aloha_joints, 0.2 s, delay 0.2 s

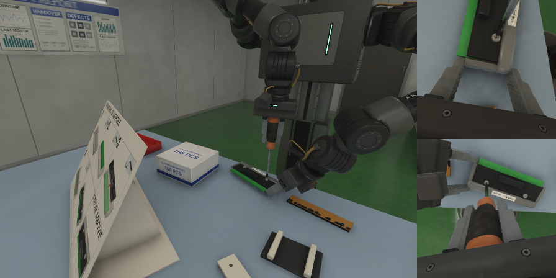R joints 107 -10 -124 97 -52 13 2, 453 28 163, 0 0 -100, 24 -97 0, 29. L joints 73 26 -112 87 -35 15 42, 467 72 18, -19 -59 -79, -95 31 -1, 58. Torso joints 800. Base. Camera 1035 232 392, -75 -56 -36, -60 80 0
[1.270, 0.462, -1.948, 1.524, -0.606, 0.254, 0.728, 0.52, 1.875, -0.175, -2.156, 1.692, -0.908, 0.224, 0.036, 0.26, 0.800, 0.000, 0.000, 0.000]

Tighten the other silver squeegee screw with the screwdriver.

[1.271, 0.461, -1.948, 1.521, -0.608, 0.257, 0.728, 0.43, 1.879, -0.182, -2.160, 1.690, -0.898, 0.228, -0.953, 0.00, 0.800, 0.000, 0.000, 0.000]
